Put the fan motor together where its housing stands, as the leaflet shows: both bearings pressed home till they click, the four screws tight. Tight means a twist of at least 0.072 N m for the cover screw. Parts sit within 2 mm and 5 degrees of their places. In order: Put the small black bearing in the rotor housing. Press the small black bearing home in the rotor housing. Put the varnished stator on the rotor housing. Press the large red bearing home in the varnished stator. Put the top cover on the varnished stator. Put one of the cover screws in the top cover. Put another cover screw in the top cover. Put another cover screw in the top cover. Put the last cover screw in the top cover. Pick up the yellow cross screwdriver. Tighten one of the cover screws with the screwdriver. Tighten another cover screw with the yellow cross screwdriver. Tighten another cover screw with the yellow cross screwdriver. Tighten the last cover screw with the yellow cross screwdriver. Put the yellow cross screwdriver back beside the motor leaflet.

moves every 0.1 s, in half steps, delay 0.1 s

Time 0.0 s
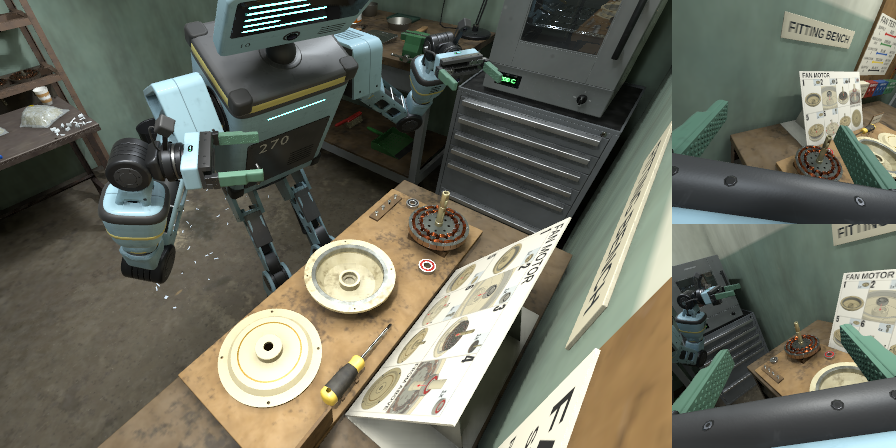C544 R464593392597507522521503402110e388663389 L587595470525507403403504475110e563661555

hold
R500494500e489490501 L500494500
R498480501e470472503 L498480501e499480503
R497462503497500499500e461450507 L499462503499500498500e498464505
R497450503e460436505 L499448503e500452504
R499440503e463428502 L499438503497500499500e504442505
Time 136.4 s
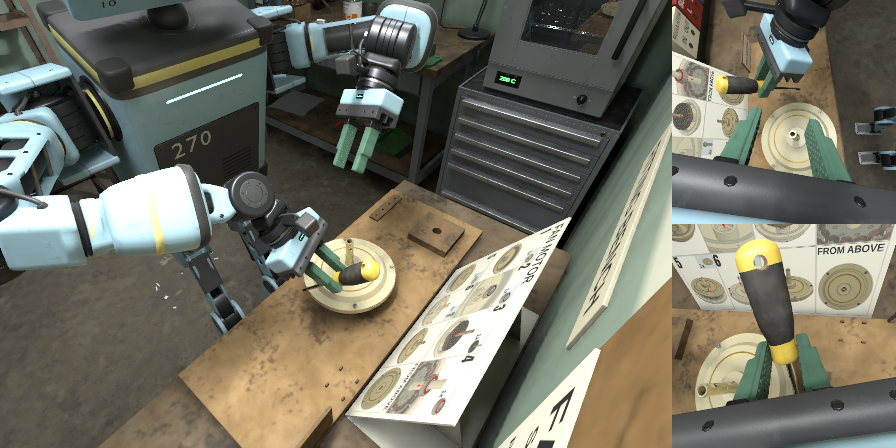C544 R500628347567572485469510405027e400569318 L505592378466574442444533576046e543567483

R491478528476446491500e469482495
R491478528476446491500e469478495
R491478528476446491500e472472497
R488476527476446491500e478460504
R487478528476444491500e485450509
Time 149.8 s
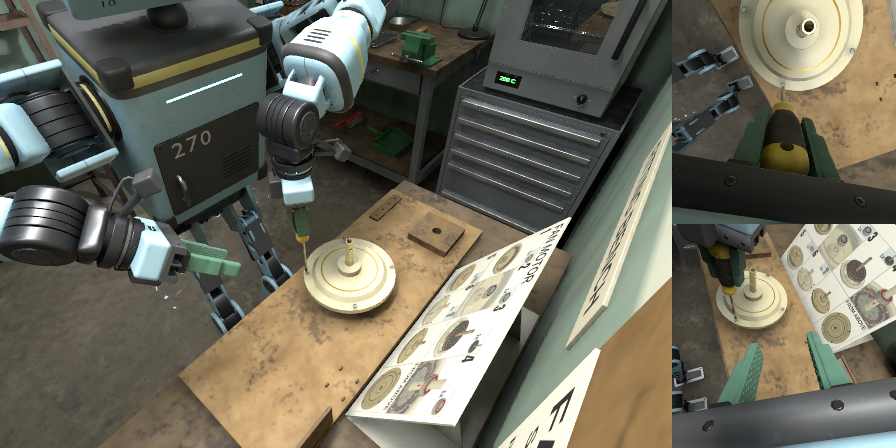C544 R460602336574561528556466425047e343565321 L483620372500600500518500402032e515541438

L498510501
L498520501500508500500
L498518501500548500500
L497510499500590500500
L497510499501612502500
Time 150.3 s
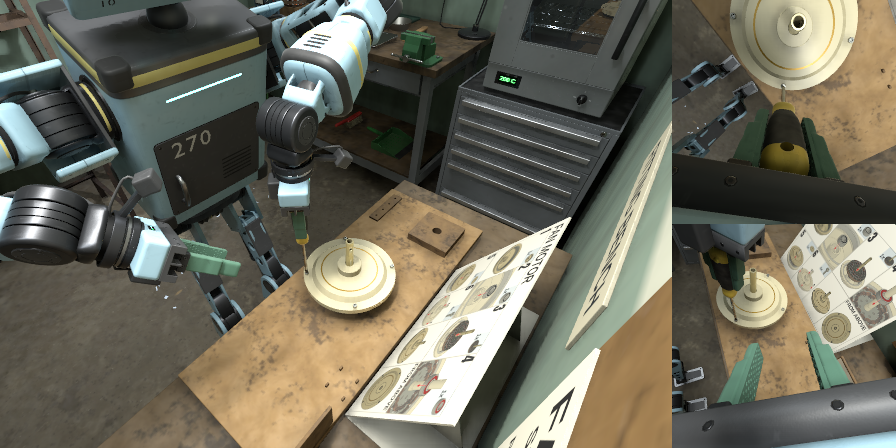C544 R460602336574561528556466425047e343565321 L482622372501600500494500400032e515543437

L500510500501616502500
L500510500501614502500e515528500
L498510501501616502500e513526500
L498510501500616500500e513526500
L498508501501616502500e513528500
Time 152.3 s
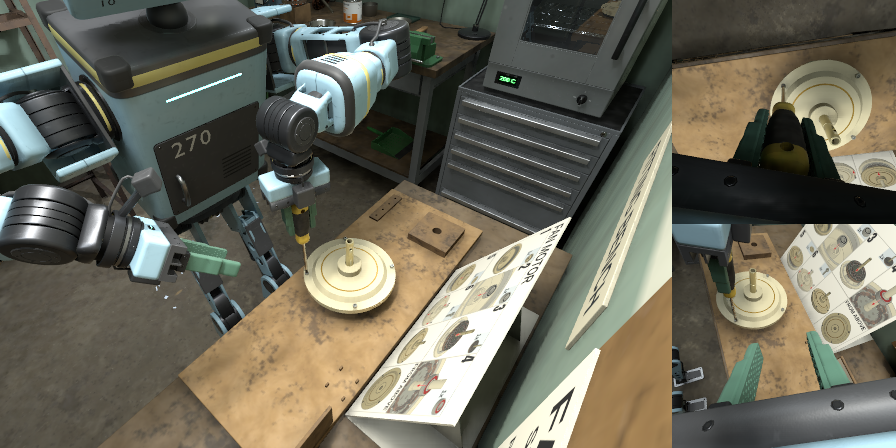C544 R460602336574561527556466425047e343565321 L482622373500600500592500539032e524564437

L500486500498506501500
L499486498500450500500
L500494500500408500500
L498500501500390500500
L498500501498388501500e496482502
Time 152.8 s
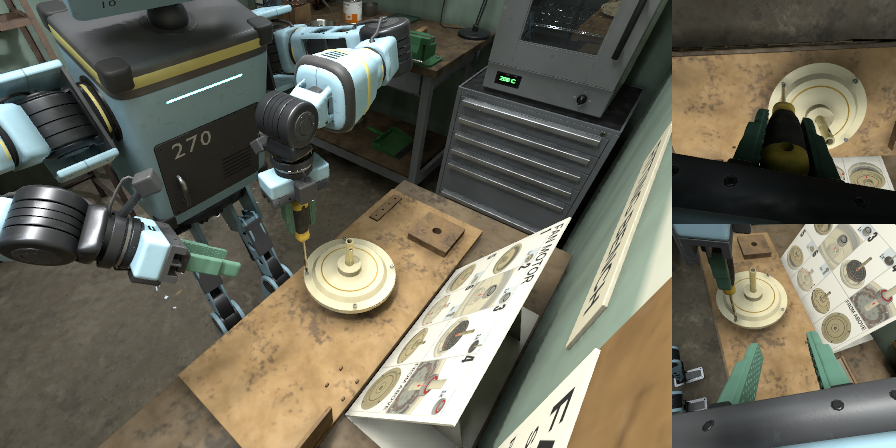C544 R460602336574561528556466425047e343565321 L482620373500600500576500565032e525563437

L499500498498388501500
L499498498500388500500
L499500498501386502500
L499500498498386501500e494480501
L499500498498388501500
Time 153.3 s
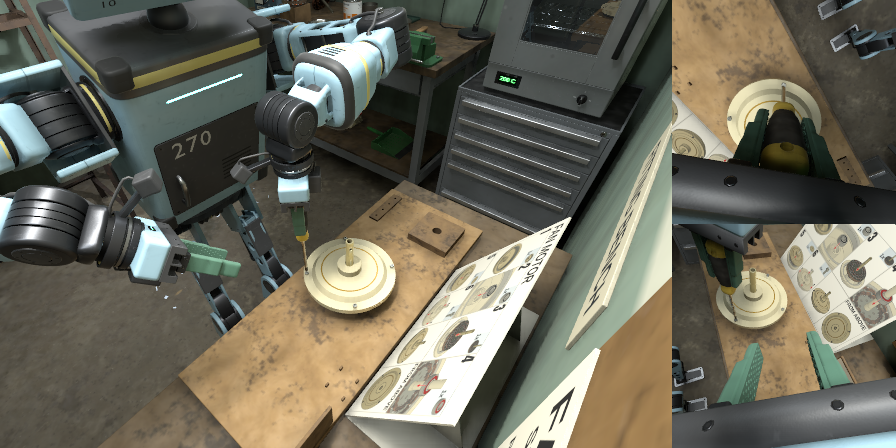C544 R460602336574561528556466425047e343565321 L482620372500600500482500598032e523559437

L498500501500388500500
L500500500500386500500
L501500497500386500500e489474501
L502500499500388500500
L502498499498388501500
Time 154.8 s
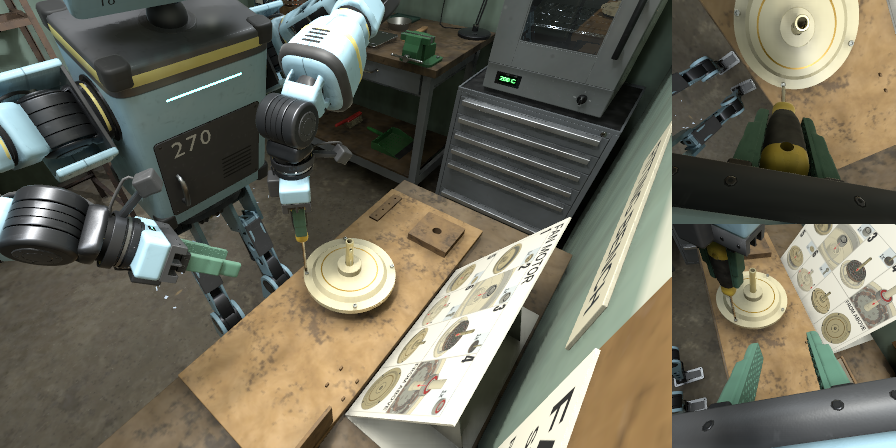C544 R460602336574561528556466425047e343565321 L482620372500600500515500401032e514540438

hold
L500498500500500500500
hold
L500500500
L500512500
L500520500500508500500
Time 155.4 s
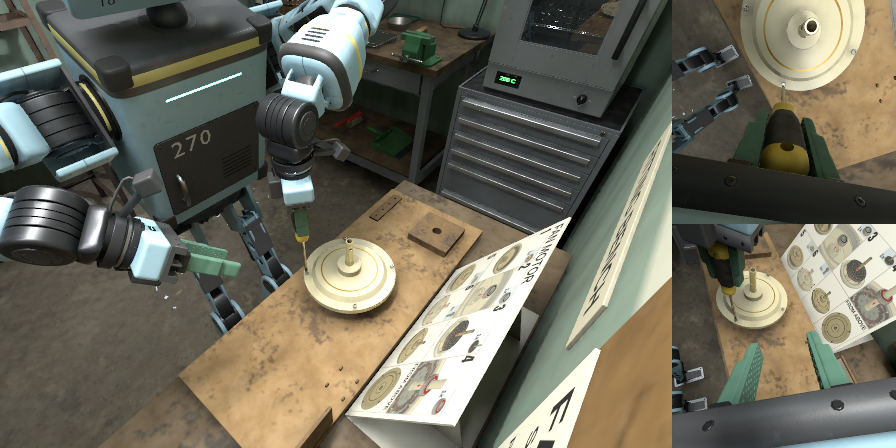C544 R460602336574561528556466425047e343565321 L482620372500600500519500402032e513539438

L498516501500548500500
L498508501500590500500
L500508500501610502500
L500508500501616502500
L500508500501616502500e518528501
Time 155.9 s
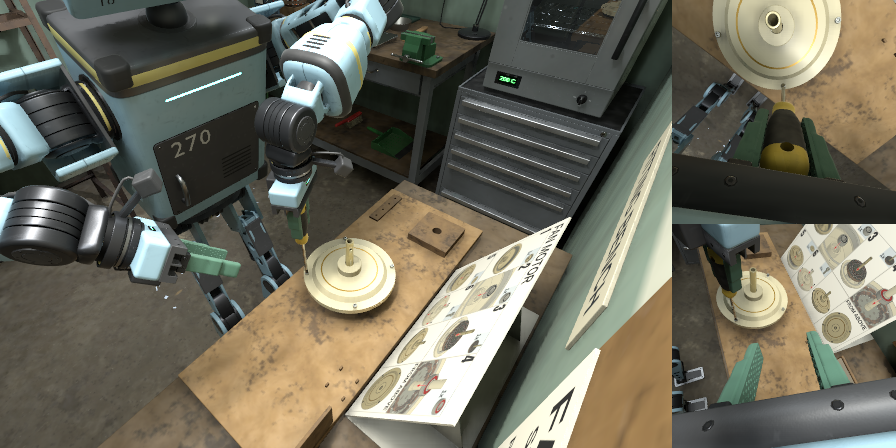C544 R460602336574561528556466425047e343565321 L482622372501600500465500406032e516544437

L498508501501616502500e516526501
L498508501500614500500e516528501
L500508500500616500500e513528500
L501508502501616502500e513528500
L501508502501616502500e513528500
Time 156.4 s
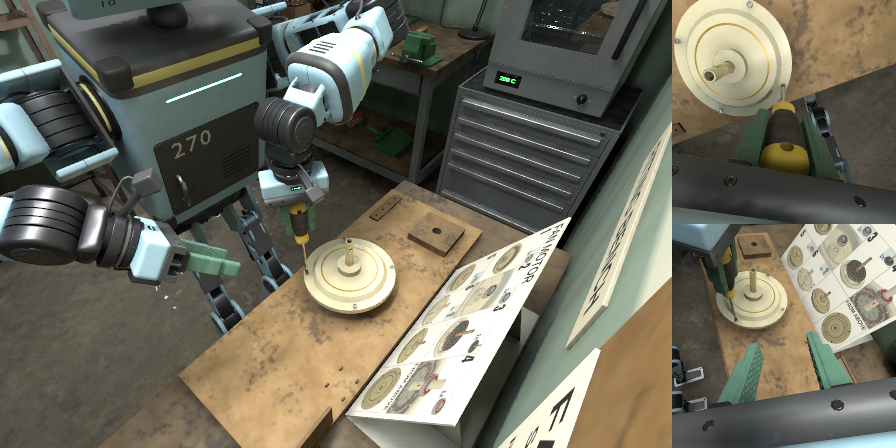C544 R460602336574561527556466425047e343565321 L482622372501600500401501485032e520551437

L500508500500616500500e511526499
L500508500500616500500e511526499
L502508499500616500500e509524500
L502508499500616500500e509524500
L502508499500616500500e510524502
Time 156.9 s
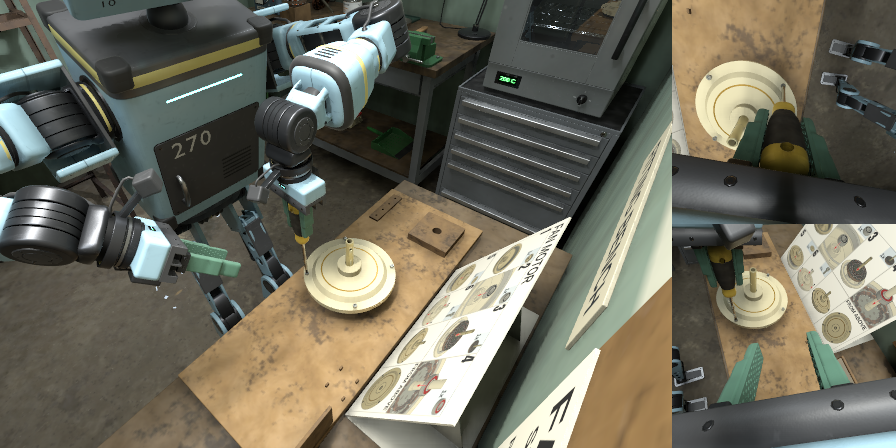C544 R460602336574561528556466425047e343565321 L482622372500600500439500579032e522557437

L502508499500614500500e510522502
L502508499498616501500e508518503
L502508499498616501500
L502508499498616501500
L501508497500616500500
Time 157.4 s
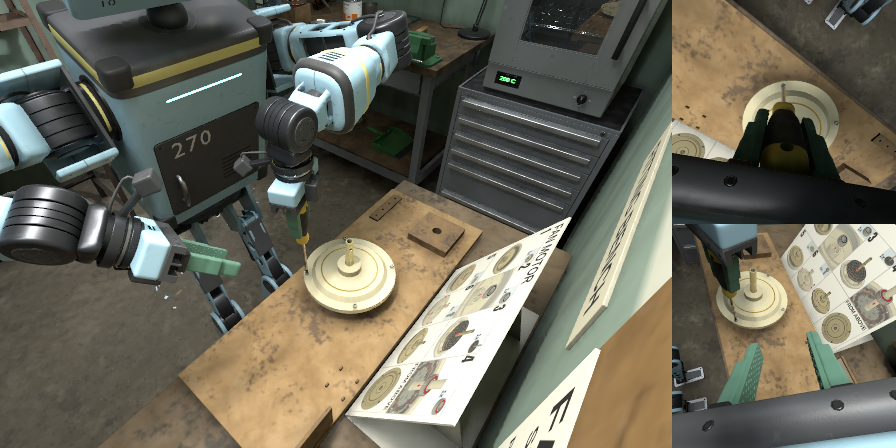C544 R460602336574561527556466425047e343565321 L482622373500600500540500592032e524561437

L501506497500616500500
L499506498498606501500
L500496500498562501500
L500486500498508501500e500488504
L499484498498450501500e497478503
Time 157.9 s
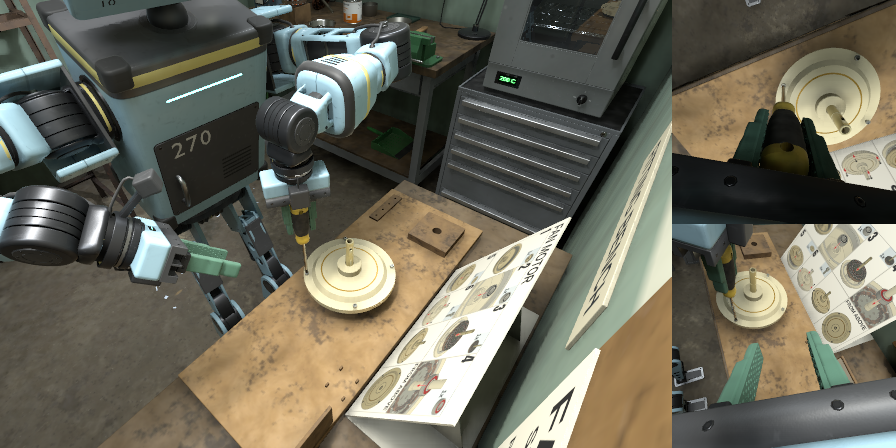C544 R460602336574561528556466425047e343565321 L482622373501600500597499525032e525565437

L500494500500408500500e496482502
L500500500501390502500
L500498500499388503500
L500500500498388501500
L500500500500386500500e493478499
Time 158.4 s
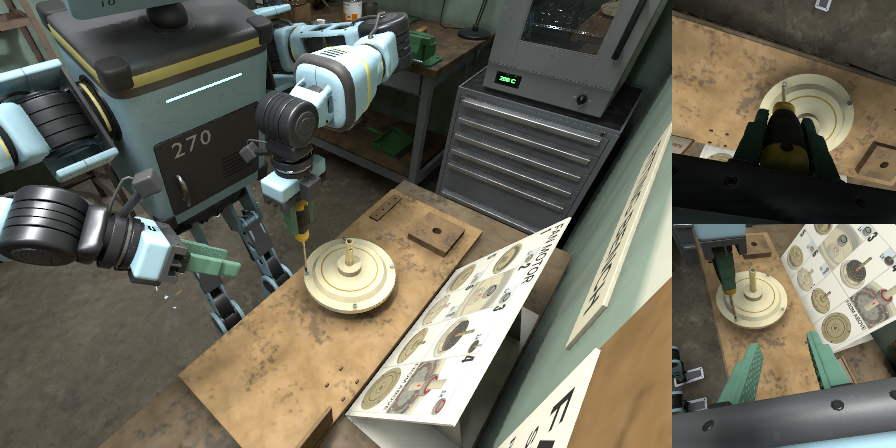C544 R460602336574561528556466425047e343565321 L482620372500600500552501586032e524561437

L499500498500386500500
L499500498500386500500
L500500500500386500500
L500500500498386501500e492476502
L500500500498388501500
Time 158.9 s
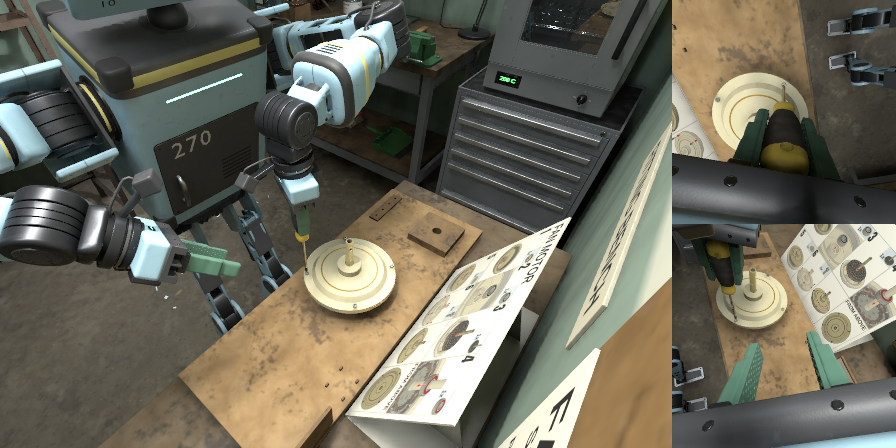C544 R460602336574561528556466425047e343565321 L482620372500600500450500587032e522556437

L500500500500388500500
L500500500501386502500
L499498498500388500500
L502500499500386500500e487474500
L500500500500386500500
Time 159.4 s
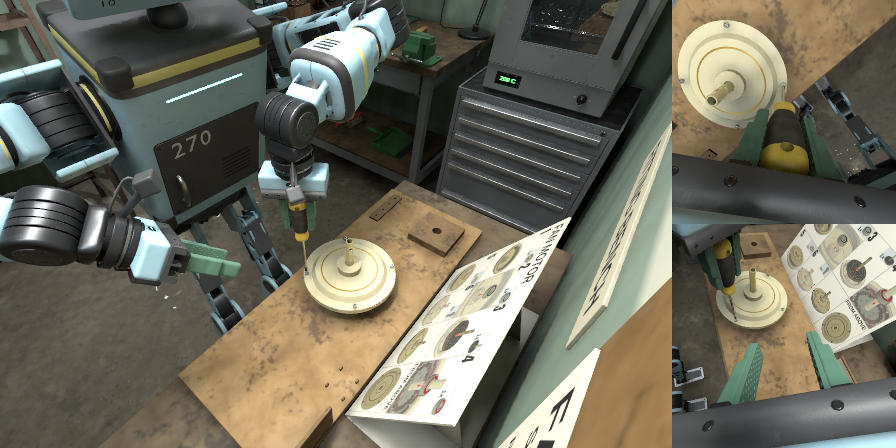C544 R460602336574561528556466425047e343565321 L482620372500600500400500500032e520551438

L500500500500388500500
L502500499500386500500e483470501
L502500499500386500500
L501498502500386500500
L501500502500388500500
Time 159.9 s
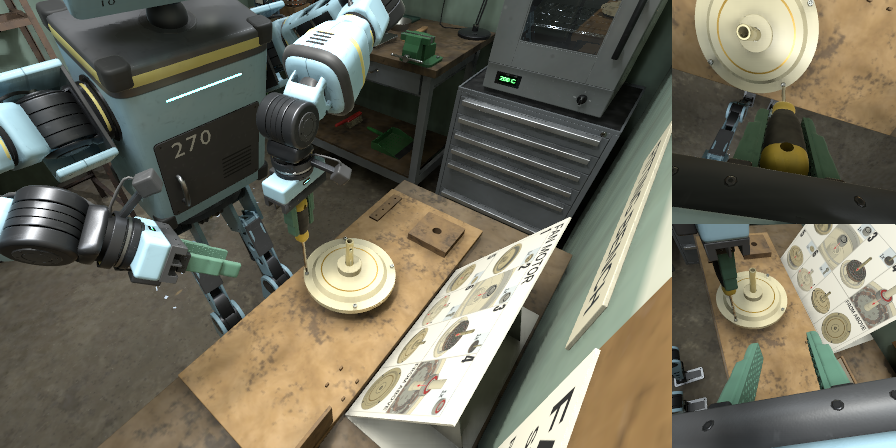C544 R460602336574561528556466425047e343565321 L482620372500600500451500413032e516543438

L500500500500396500500
L500500500500432500500
hold
L500500500
L500500500500500500500
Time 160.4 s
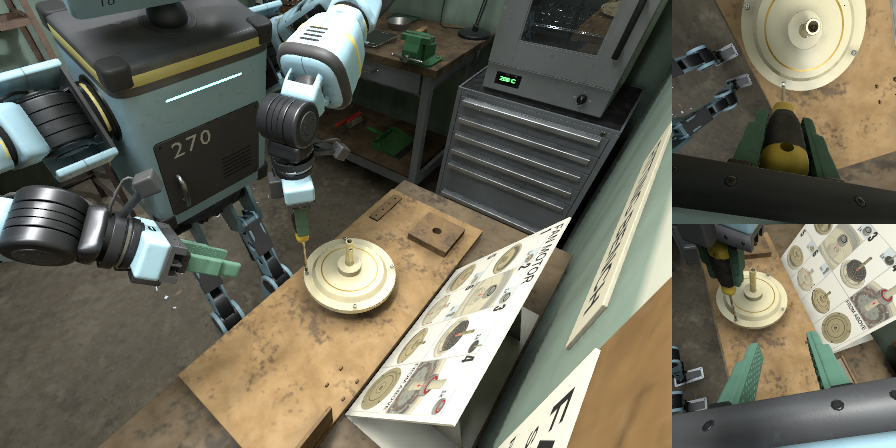C544 R460602336574561528556466425047e343565321 L482620372500600500521500402032e512538438

hold
hold
L500512500
L501522502500508500500
L501516502500548500500
L500510500500590500500
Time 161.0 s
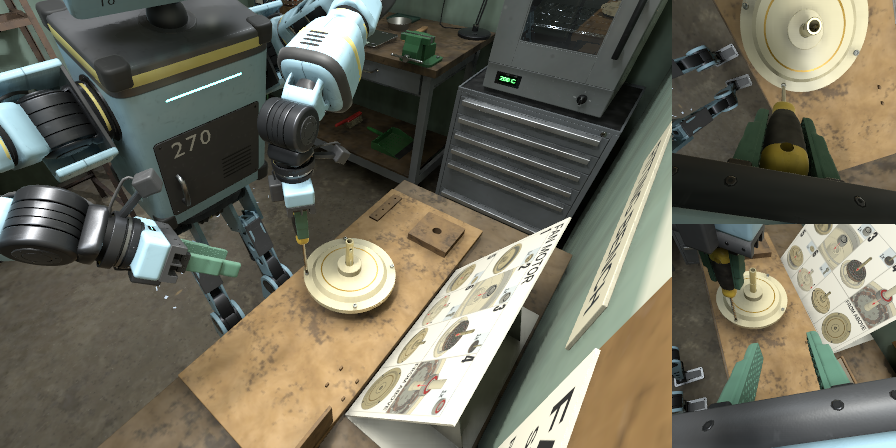C544 R460602336574561528556466425047e343565321 L482622372500600500519500402032e512539437

L500510500500612500500e518530496
L500510500500614500500e520530500
L500510500500616500500e520532500
L502510499500616500500e520534500
L502510499501616502500e518530501
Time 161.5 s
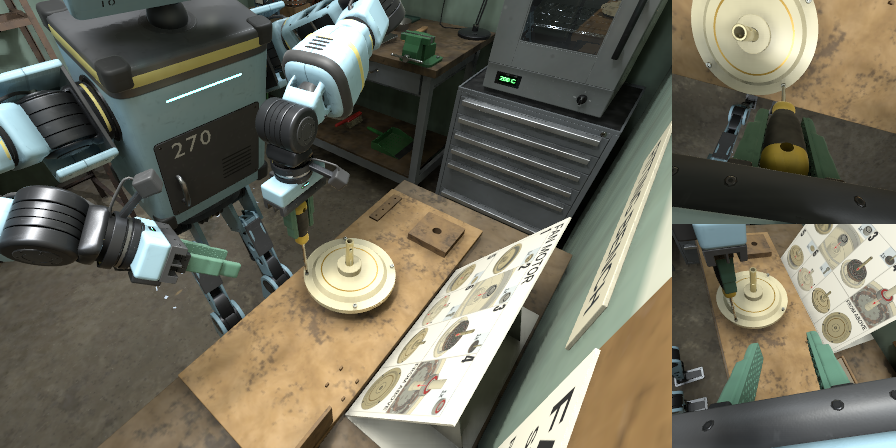C544 R460602336574561528556466425047e343565321 L482622372501600500431500428032e517546437

L502510499501616502500
L500510500500618500500
L500508500498616501500
L500508500498616501500
L500508500500616500500e509522500
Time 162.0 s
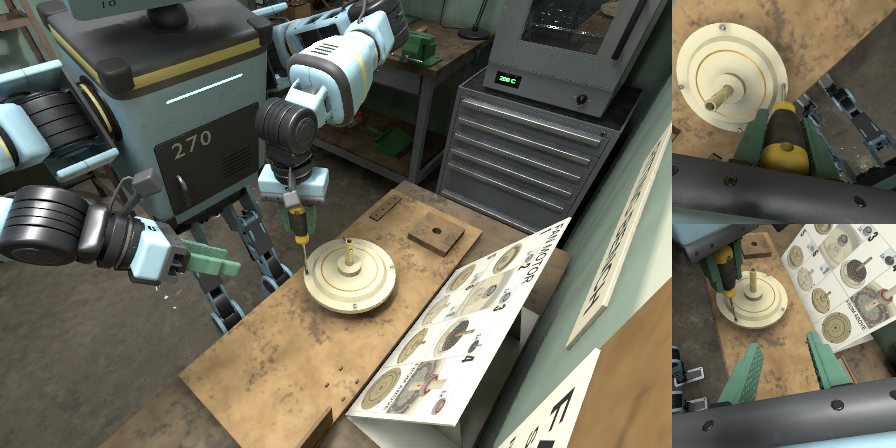C544 R460602336574561528556466425047e343565321 L482622372500600500403500526032e521553437

L500508500500616500500e507518501
L500508500500616500500e509522500
L500508500501616502500e509524500
L502508499501616502500e510524502
L500508500499616503500e511524504
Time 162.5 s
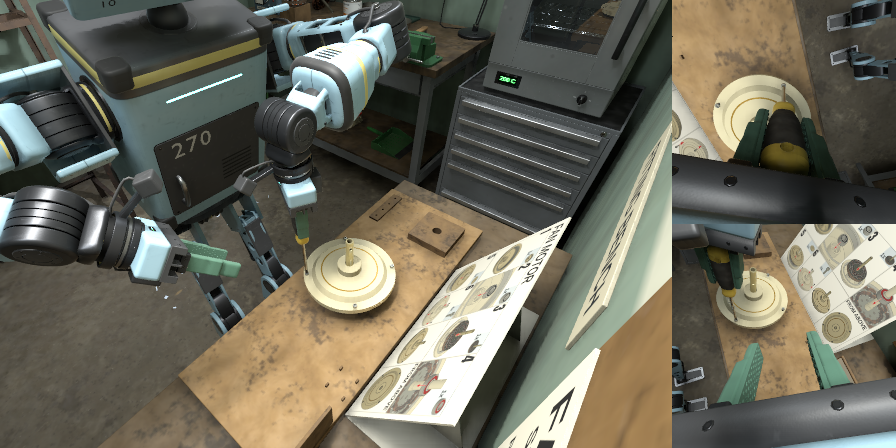C544 R460602336574561528556466425047e343565321 L482622372501600500476500597032e522558437

L500508500498614501500e510522502
L500508500500616500500e507520501
L500508500501616502500e507520501
L500508500501616502500e505520502
L500506500501606502500e505518502
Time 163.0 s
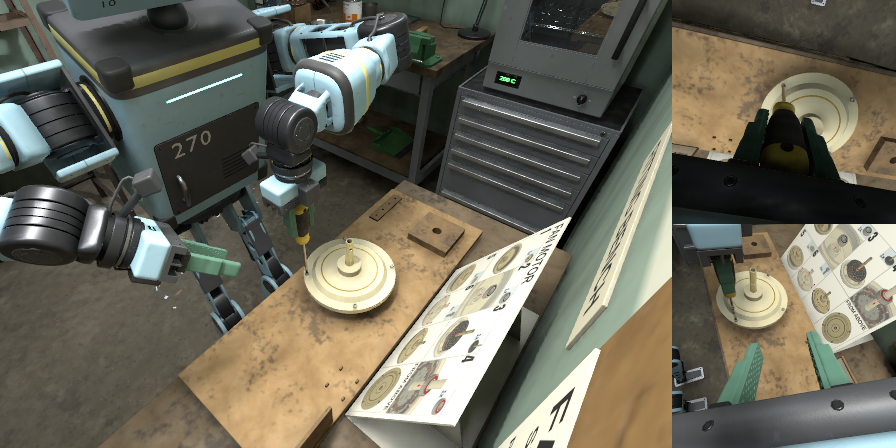C544 R460602336574561528556466425047e343565321 L482622373501600500574500567032e524562437

L500496500501564502500
L500486500499508503500
L498484501498450501500
L500494500500408500500
L499500498501390502500
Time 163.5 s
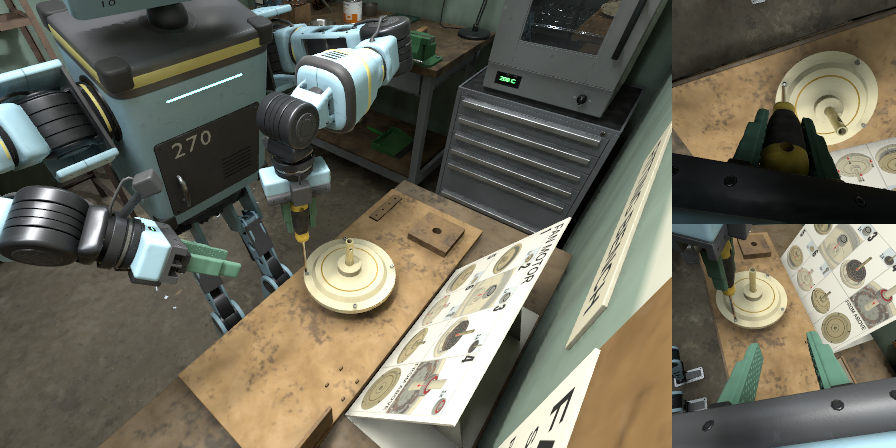C544 R460602336574561528556466425047e343565321 L482620373500600499591500541032e524562438

L499500498500386500500e494480501
L500500500500388500500
L500500500500388500500
L500502500500386500500e496484500
L499498498500388500500
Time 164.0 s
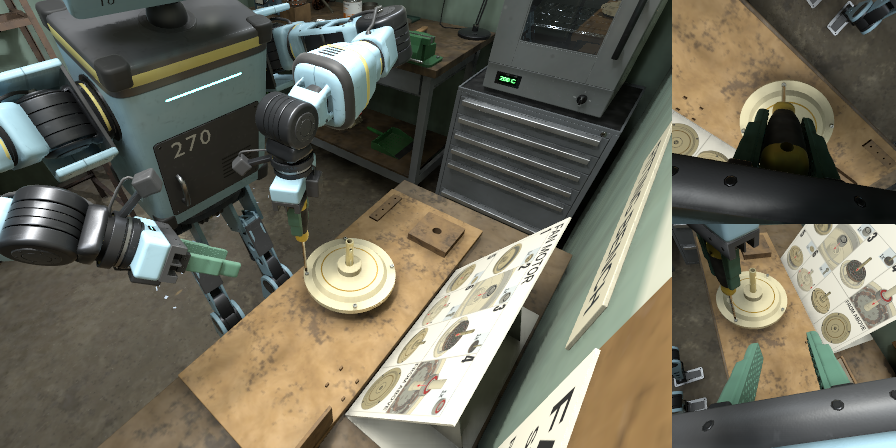C544 R460602336574561528556466425047e343565321 L482621372500600500511500599032e523559437

L499500498498388501500e491476500
L501498497498386501500
L502500499500386500500
L503500501500386500500
L500500500500386500500e489476501
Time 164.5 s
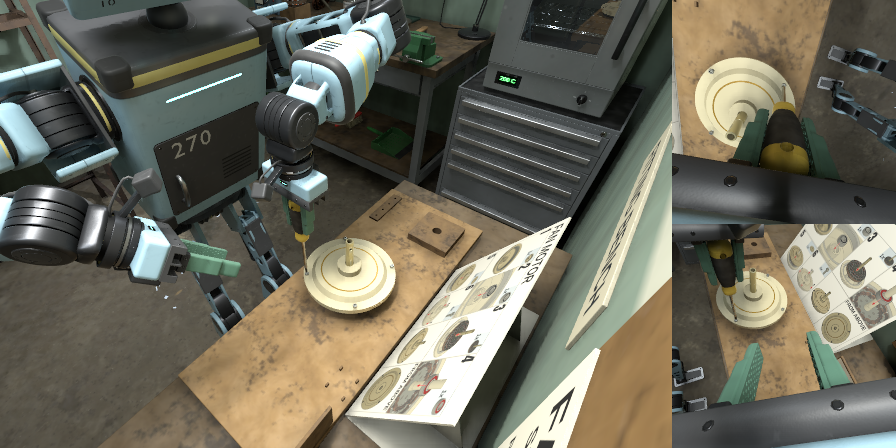C544 R460602336574561528556466425047e343565321 L482620372500600500419500558032e521553438

L500500500500386500500
L500500500500388500500
L500500500500388500500e485472500
L502500499500386500500
L502498499500386500500
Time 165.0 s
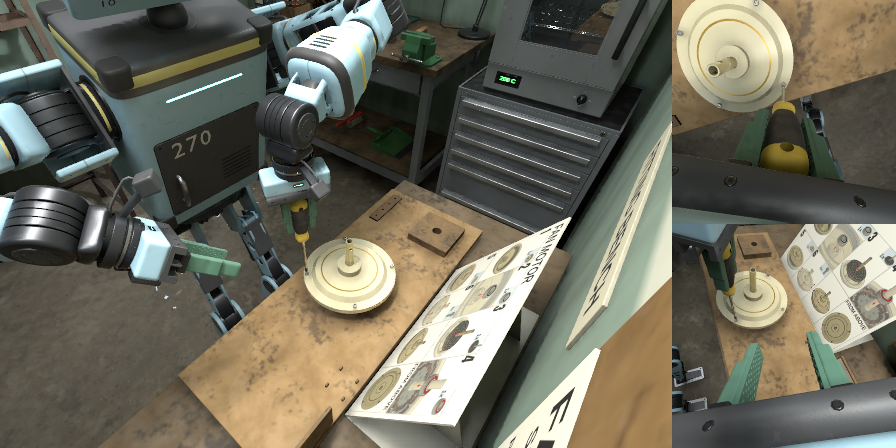C544 R460602336574561528556466425047e343565321 L482621372500600500409500458032e518546438

L500498500500388500500
L501500502500388500500e476466500
L501502502500386500500
L500500500500394500500
L498502501500434500500
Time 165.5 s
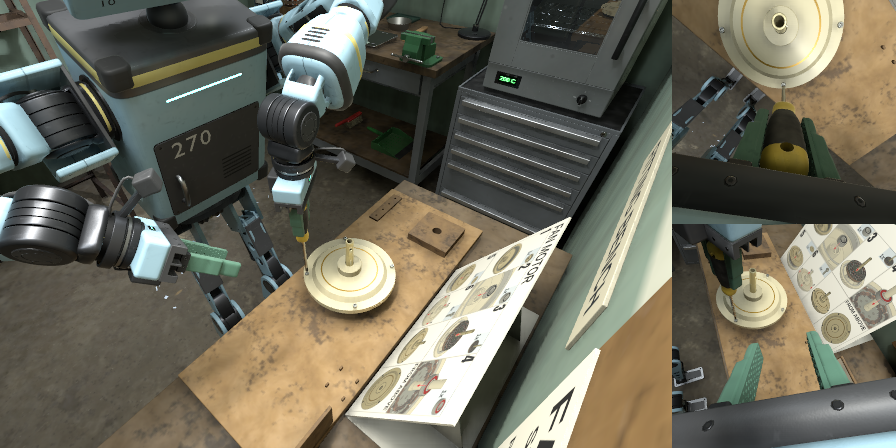C544 R460602336574561527556466425047e343565321 L482620372500600500492500400032e512538438

L500498500500476500500
hold
L500500500500500500500
hold
L500502500
L500512500
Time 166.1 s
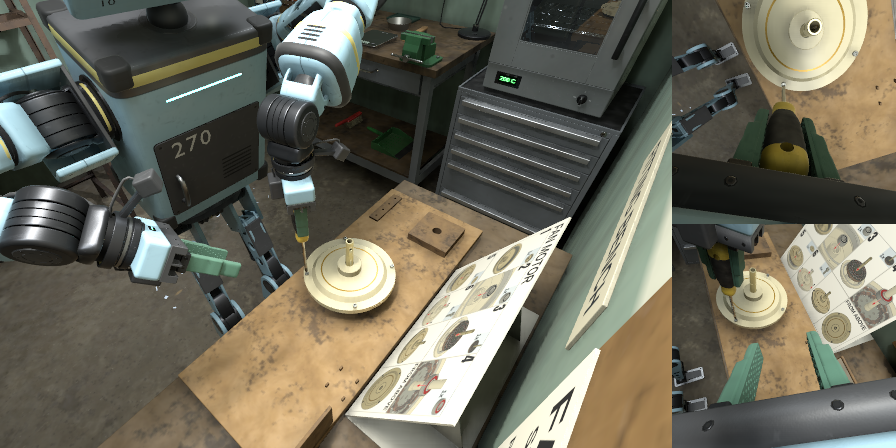C544 R460602336574561528556466425047e343565321 L482621372500600500522500402032e510536438

L501520502500508500500
L501516502500546500500
L500510500500590500500
L502510499500612500500
L502510499501614502500
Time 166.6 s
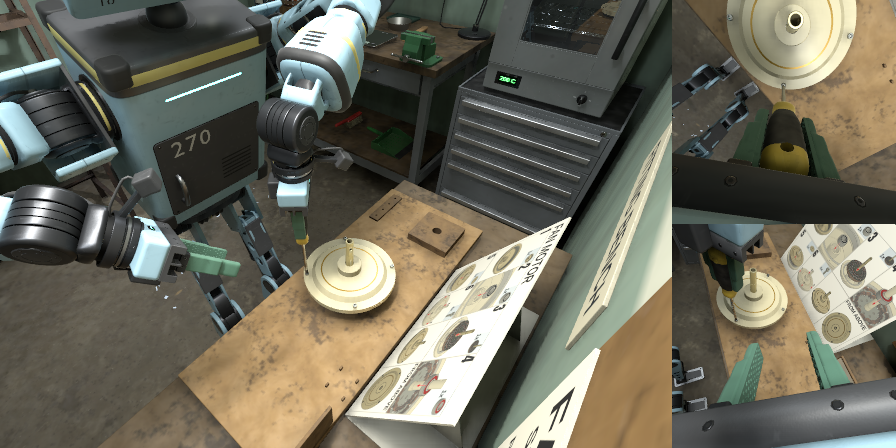C544 R460602336574561528556466425047e343565321 L482622372500600499488499401032e513539437

L502510499500616500500
L500510500500616500500
L500510500500614500500e515526500
L500510500500616500500e513524500
L500510500500616500500e515530500
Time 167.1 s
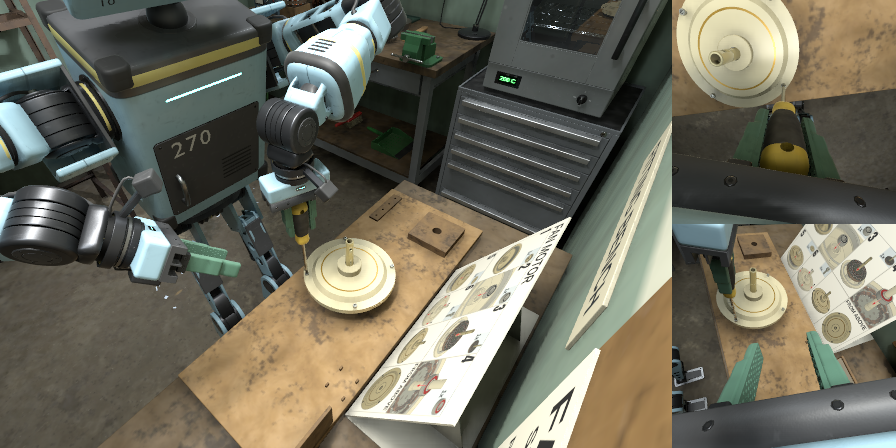C544 R460602336574561528556466425047e343565321 L482622372500600500408500461032e518547437

L500510500500616500500e516530501
L502510499500616500500e513528500
L502510499500616500500e514528502
L502510499500614500500e512524501
L502510499498614501500e512524501
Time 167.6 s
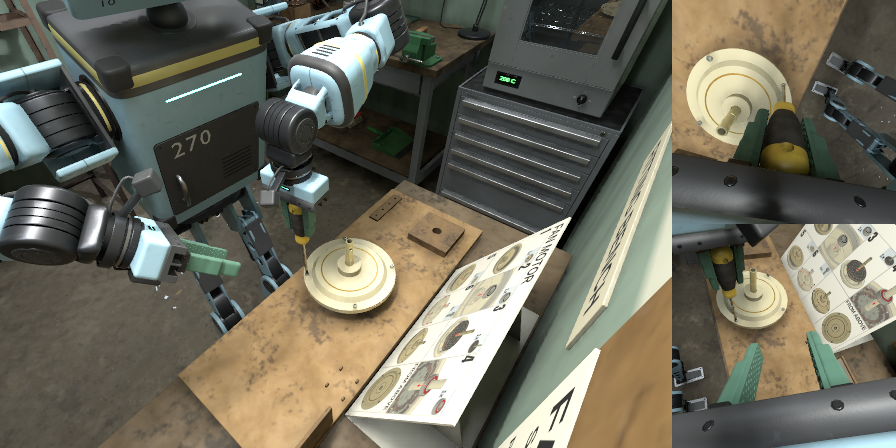C544 R460602336574561528556466425047e343565321 L482622372500600500422500562032e521554437

L501510502498616501500e510522502
L502510499500616500500
L502508499500616500500
L502508499500616500500
L501508502498616501500
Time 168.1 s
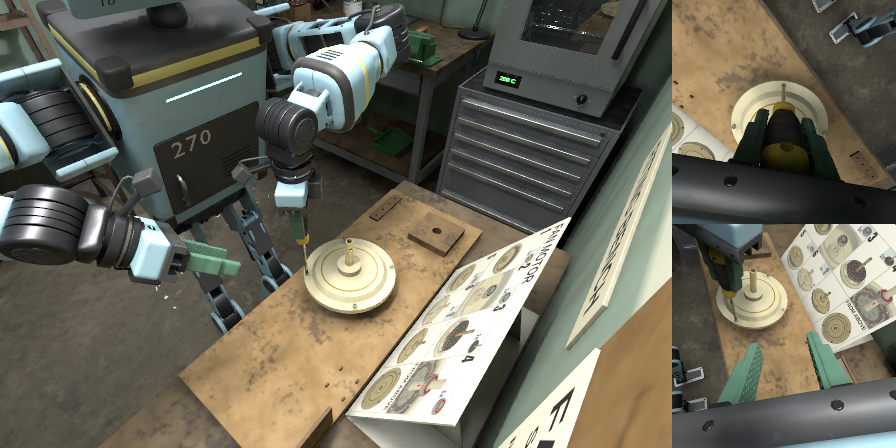C544 R460602336574561528556466425047e343565321 L482623372500600500516500599032e523559437

L500508500500616500500e507518501
L500508500500616500500e504514500
L502506499501608502500e504514500
L500498500501562502500
L500488500500506500500
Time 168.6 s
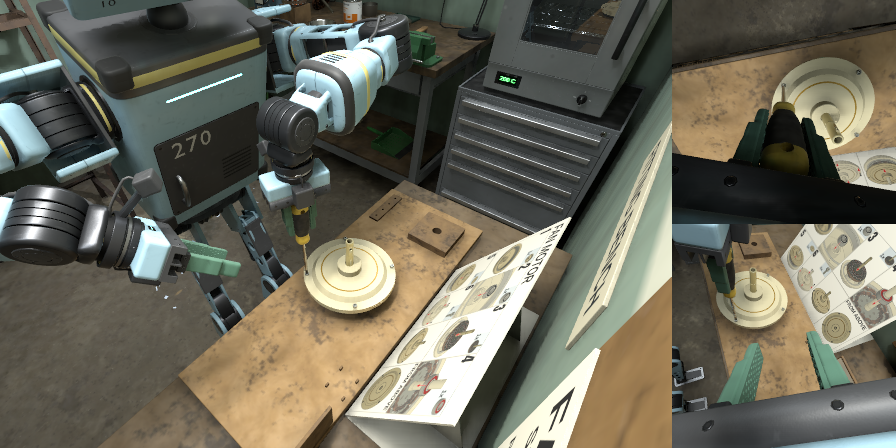C544 R460602336574561528556466425047e343565321 L482623373500600500593500536032e524563437

L498486501500450500500
L500492500500408500500
L499498498500390500500
L499500498498388501500e494480501
L500500500498388501500
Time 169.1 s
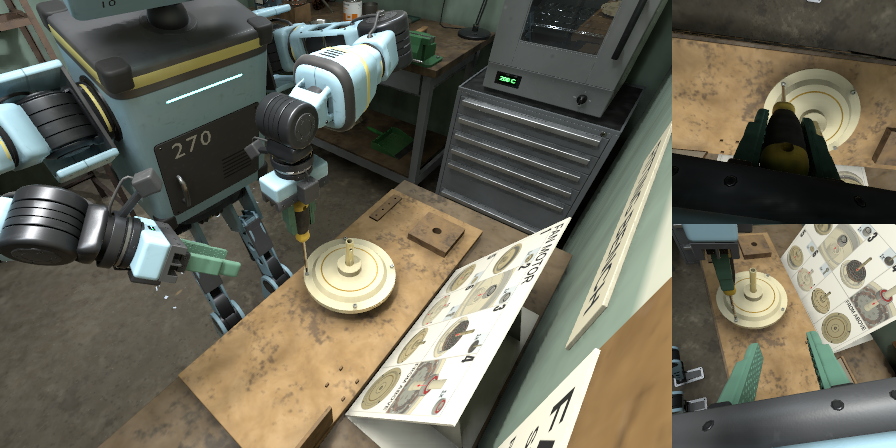C544 R460602336574561528556466425047e343565321 L482621373500600500565500576032e524560437

L500500500498386501500
L500502500501386502500
L499500498501386502500e491478500
L499498498500388500500
L500500500500388500500
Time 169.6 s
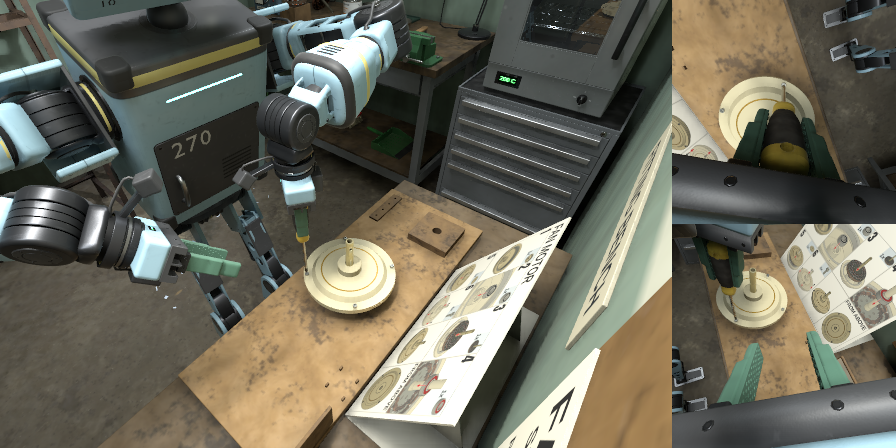C544 R460602336574561528556466425047e343565321 L482621372500600500466500594032e522555438

L502502499500386500500
L502500499500386500500e489474501
L500498500500388500500
L500498500500388500500
L500498500499386498500
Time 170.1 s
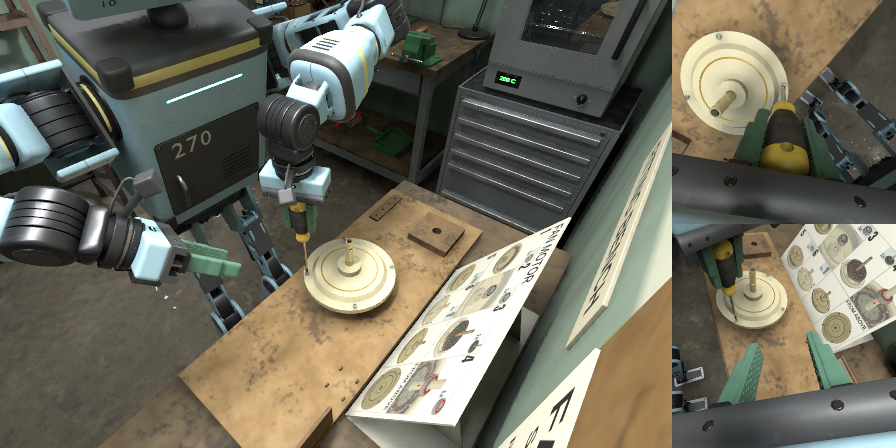C544 R460602336574561528556466425047e343565321 L482621372500600500401500517032e519549438

L502500499499386498500
L500500500500386500500e482472499
L501500502500386500500
L500500500500388500500
L500502500500388500500e476468500
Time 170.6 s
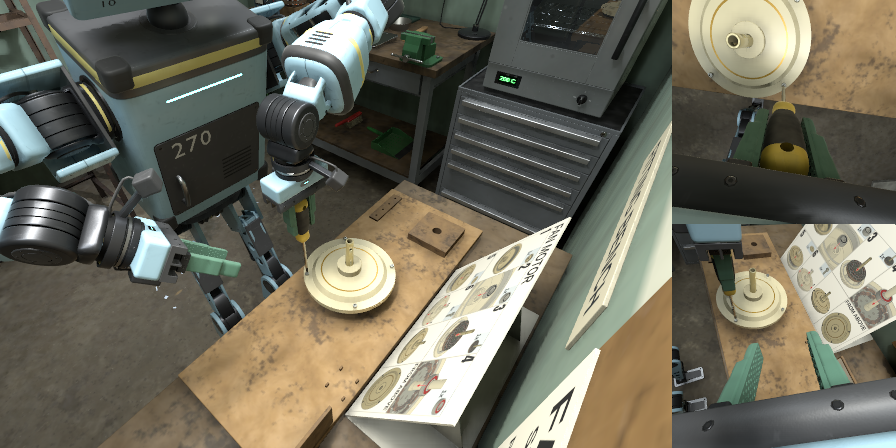C544 R460602336574561528556466425047e343565321 L482621372500600500437500422032e515542438

L500500500500388500500
L501500502500396500500
L501502502500434500500
L500500500500476500500
L500498500500496500500
